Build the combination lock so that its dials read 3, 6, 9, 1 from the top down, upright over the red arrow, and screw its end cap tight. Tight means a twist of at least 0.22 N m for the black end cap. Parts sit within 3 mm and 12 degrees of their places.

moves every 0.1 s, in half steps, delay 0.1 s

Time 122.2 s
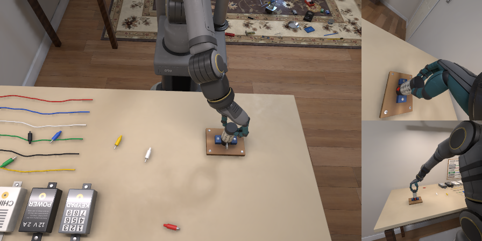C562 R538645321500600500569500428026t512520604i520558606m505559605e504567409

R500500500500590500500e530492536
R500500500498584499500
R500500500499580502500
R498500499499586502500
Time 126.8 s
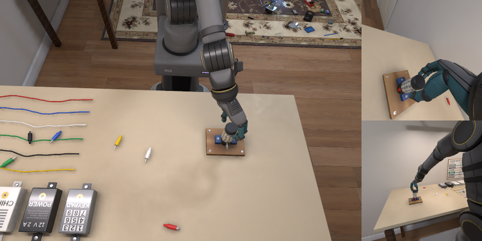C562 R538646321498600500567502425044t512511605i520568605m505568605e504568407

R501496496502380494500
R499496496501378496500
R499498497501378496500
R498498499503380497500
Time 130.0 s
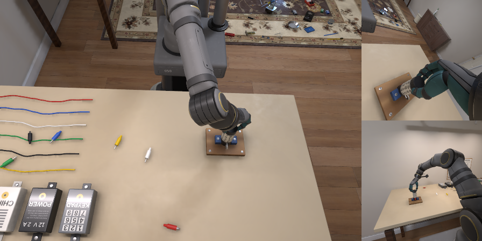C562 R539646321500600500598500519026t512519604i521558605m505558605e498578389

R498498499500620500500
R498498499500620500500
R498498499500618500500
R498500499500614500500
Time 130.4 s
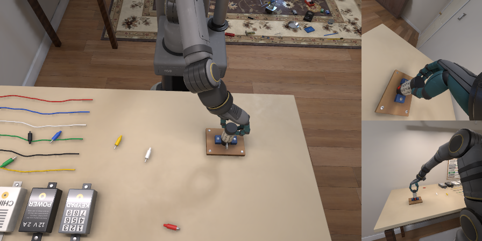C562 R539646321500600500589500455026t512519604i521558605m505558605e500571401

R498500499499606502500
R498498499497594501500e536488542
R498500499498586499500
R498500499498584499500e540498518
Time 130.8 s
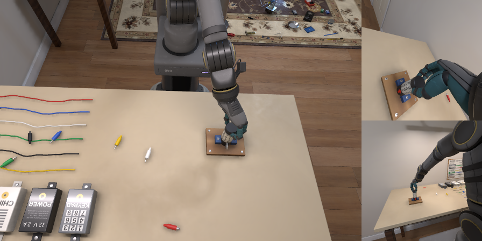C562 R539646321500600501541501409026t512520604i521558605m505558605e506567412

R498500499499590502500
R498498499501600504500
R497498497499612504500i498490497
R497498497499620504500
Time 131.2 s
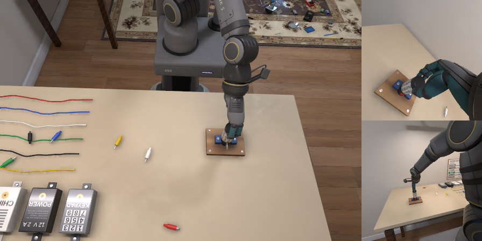C562 R539646321502600501478502402026t512521604i521559605m505559605e515568413

R497498497499622504500
R496498499499622504500
R496498499499620502500
R496498499499620502500
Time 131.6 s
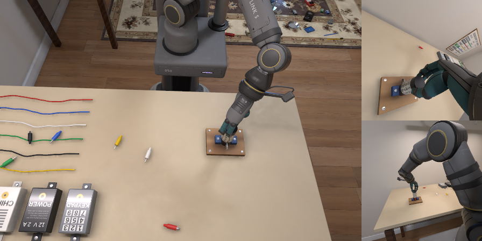C562 R539646321501600500423501437026t513520605i521558605m505558605e526573407

R498498499502618501500
R498498499502612501500
R497498501502600501500
R497498501500582500500
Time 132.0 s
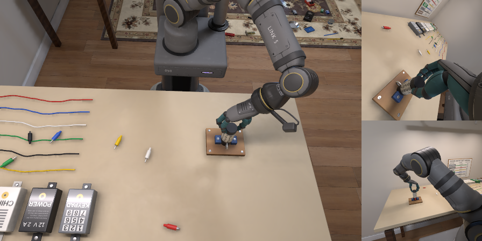C562 R539646321501600500400501506026t512520605i521558605m505558605e536586394

R497498501500560500500
R497498501500532500500
hold
hold
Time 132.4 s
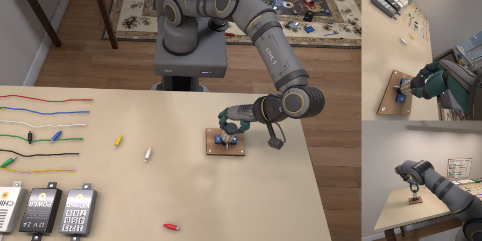C562 R539646321500600499411501546026t512520605i521558605m505558605e536596385

R497496501502500501500
hold
hold
hold
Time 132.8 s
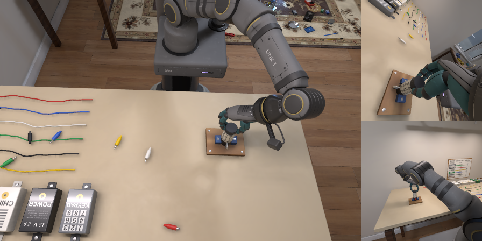C562 R539646321500600500411500546026t512519604i521558605m505558605e535596384

Rt501511497i499495499m500495498
Rt500502500i500499500m500499500
R497496501500498500500t500499500i500501500m500501500
Rt500499500i500502500m500502500
Rt500499500i500502500m500502500
R498498499500498500500t500498500i500502500m500502500
R498498499500482500500t500493500i500507500m500507500
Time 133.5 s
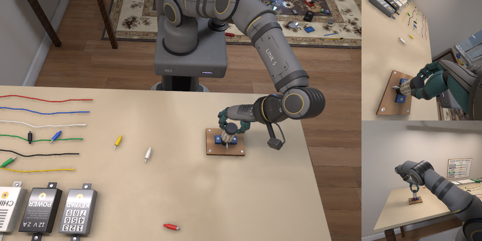C562 R539646321500600500411500545031t512517605i521560605m505560606e536596385

R498498499500462500500t500493500
R497498501500436500500t500495500i499505500
R497498501498416499500
R497498501498398499500i499501500
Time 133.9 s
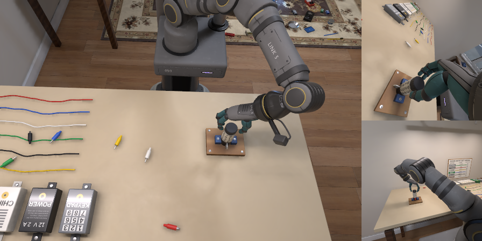C562 R538646320500600500402500520044t512511605i520567605m505567606e536588392

R497498501498388499500t501500500i500501500
R497500501500382500500
R499500502500380500500
R500500500500378500500
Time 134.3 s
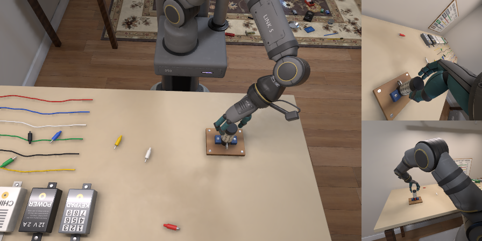C562 R538646321501600500408500461044t513510605i520567605m505567606e531577403

R500498500498380499500
R498498499498382499500m501500500
R497500501499386497500
R497500501501394498500
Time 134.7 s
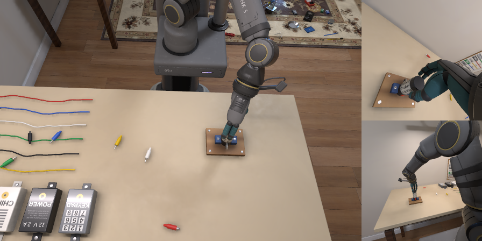C562 R539646321500600500469500405044t513510605i520568605m505567606e514567413

R496498499499406497500
R497496497498414499500
R496496494498418499500e464502483
R498498495501414498500
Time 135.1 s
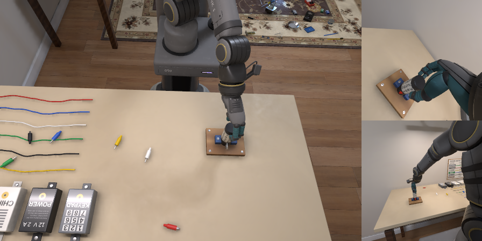C562 R538646321499600500528500404044t513510605i520568605m506567606e507566413

R498498495501404496500
R501496496501392496500e464520440
R501496496499384496500
R501496498501380496500
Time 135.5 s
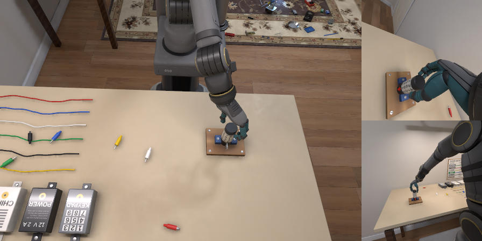C562 R538646321498600500578501438044t513510605i520568605m506567606e501569404

R501496498501378496500
R499498497503378497500
R497500497503380497500
R496500499503382499500
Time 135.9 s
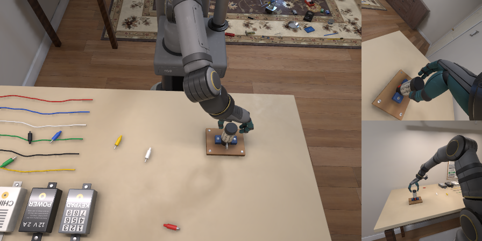C562 R539646321499600499600501509044t513510605i520568605m506567606e498580387

R498500499503388499500
R498500499502398501500
R498500499502418501500
R497500501502440501500
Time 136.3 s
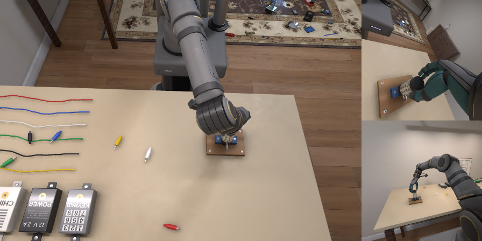C562 R538646320500600499572500570044t513510605i520568605m506567606e502594375

hold
R499500502500488500500
R499498502500498500500
R500498500
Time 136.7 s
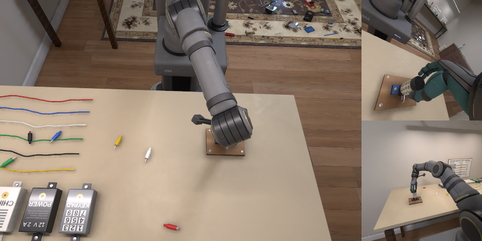C562 R538646321500600500556500583044t513510605i520568605m506567606e505597372

hold
hold
hold
Rt500504500i500496500m500495500
Rt500505500i500495500m500494500
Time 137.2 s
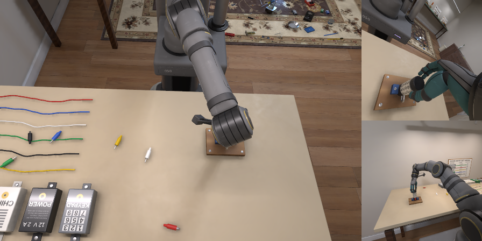C562 R538646321500600500556500583044t513510605i520568605m506567606e505598372

Ri500495500
Rt500505500i500495500m500494500
Rt500505500i500495500m500494500
Ri500495500m500494500
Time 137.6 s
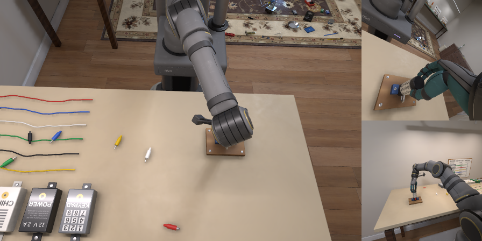C562 R538646321500600500556500583032t513516605i520561605m506560606e505598372

Rt500505500i500495500m500499499
Rt500503499i500499500m500497499
Rt500511498i499496499m499494498
Rt501517495i499493498m499489496
R497498501500506500500t501519495i499491498m499489496
R498498499500522500500t502520495i499490498m500488496
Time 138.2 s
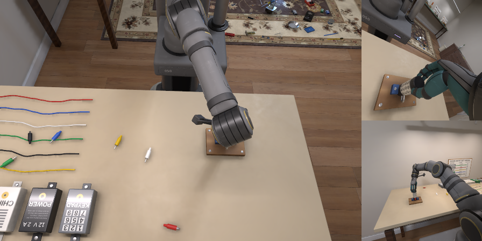C562 R538646321500600500556500583027t513519604i520558605m505558606e505598372

R498498499500544500500
R497498501500570500500
R497498501500592500500
R497498501500608500500
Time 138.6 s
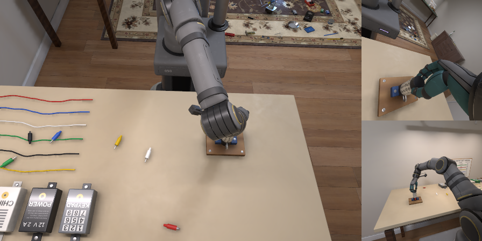C562 R539646321500600500583500555026t513519605i521557605m506558606e499588379

R498498499500616500500
R498498499500620500500
R497498501498622499500
R497498501498622499500
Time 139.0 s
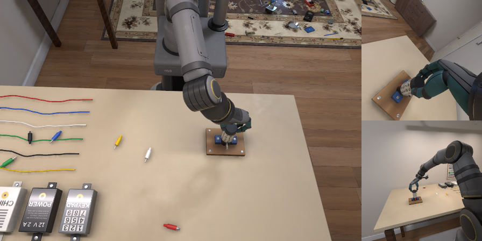C562 R539646321500600500600500495026t513519605i521557605m506557606e497578390

R497498501500620500500
R497498501500618500500
R497500501500612500500
R497500501500600500500
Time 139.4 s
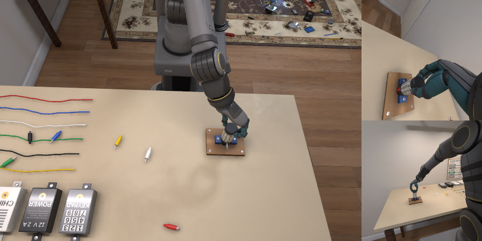C562 R539646321500600500563500422025t513520605i521558605m506558606e503568409

R497500501500588500500e536490536
R497500501500584500500
R499500502499582502500e543500517
R499500502501592503500
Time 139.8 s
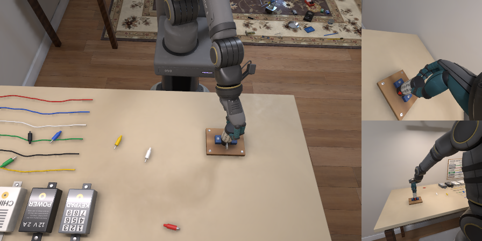C562 R539646321501600500513500401025t513520605i521558606m506558606e509566414

R498500499501604503500
R498498499499616502500
R498498499499620504500
R498498499501622504500
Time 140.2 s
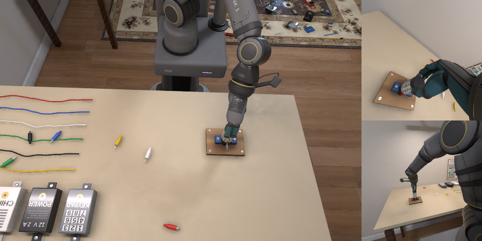C562 R539646321502600500448501414026t513520605i521558606m506558606e519569411

R498498499501622504500
R498498499501620503500
R498498499500620500500
R498498499500616500500
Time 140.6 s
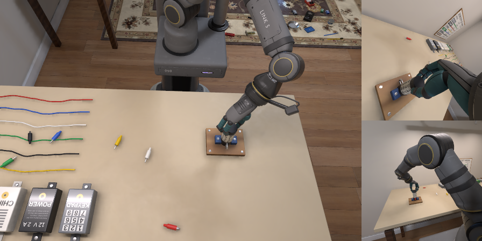C562 R539646321501600499406500465026t513519605i521558606m506558606e530576404

R498498499502610501500
R498498499502596501500
R498498499502578501500
R498498499502552501500
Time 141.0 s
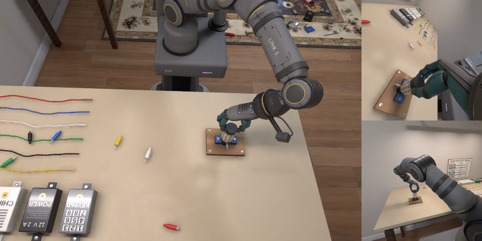C562 R539646321500600499406500535026t513520605i521557606m506558606e536593387

hold
R498498499501508498500
hold
Rt503514496i498494498m499492497
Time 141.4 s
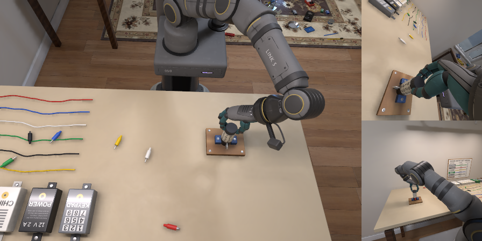C562 R539646321500600500411500546025t513520605i521557606m506558606e536596384

Rt503513496
Rt501506499i499497499m500496499
R498498499500498500500t499500500i501500500m501500500
Rt499499500i501501500m501501500
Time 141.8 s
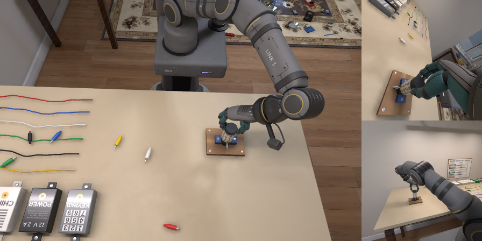C562 R538646321500600500411500545027t513518605i520558605m506558606e536596385

R498496499t500499500i501501500m500502500
Rt500498500i500502500m500502500
Rt500497500i500503500m500503500
R497498501500488500500t500492500i499508500m500509499
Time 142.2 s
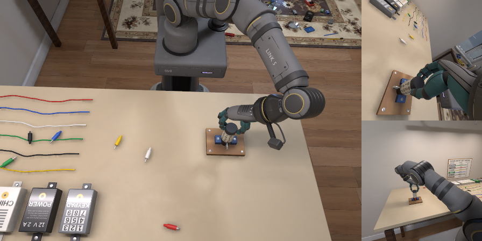C562 R538646321500600500411500545032t513516605i521561605m506561606e536596385

R497500501500470500500t500494500m500508499
R497500501500442500500m500505500
R498500499500418500500m500501500
R498498499500396500500
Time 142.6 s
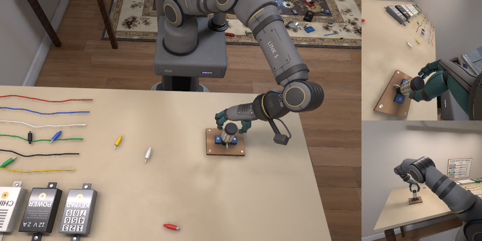C562 R538646320500600500401500516045t513511605i520568605m506568606e536589391

R497498501500384500500
R499498502500376500500t500501500
R499500502498374499500
R499500502498372499500
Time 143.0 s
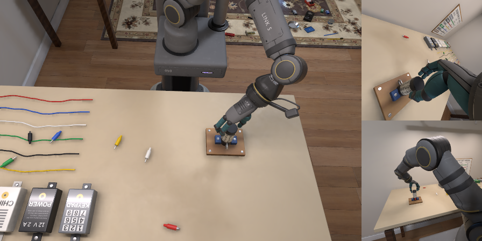C562 R538646320500600500417500444044t513511605i520568605m506568605e528575405

R499500502500372500500
R498498499500378500500
R498498499501386498500
R498498499499394497500
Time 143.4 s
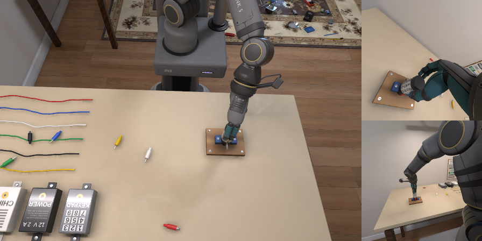C562 R539646321499600501471500404044t513511605i520568605m506568605e517568412

R496498499499404497500
R495498496498414499500e457496491
R495498496499418497500
R495498496501416498500
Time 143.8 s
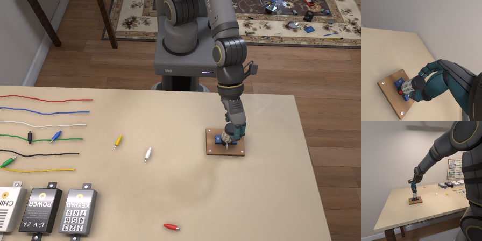C562 R539646321499600500529501404044t513511605i520568605m506568605e508566414

R499496496501408496500e462512459
R501496496501398496500
R499496496499402496500
R499496497499416496500
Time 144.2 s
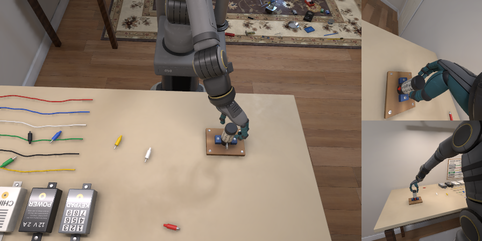C562 R538646321498600500582501443044t513511605i520568605m506568605e500569404

R499496497499442496500
R498498499501468496500
hold
hold
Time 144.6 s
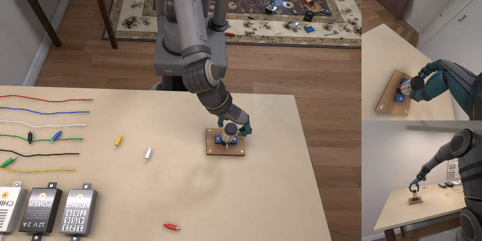C562 R538646321500600499594499466044t513511605i520568605m506568605e498572399

hold
Rt500505500i500495500m500495500
hold
Ri500495500m500495500
Rt500505500i500495500m500495500
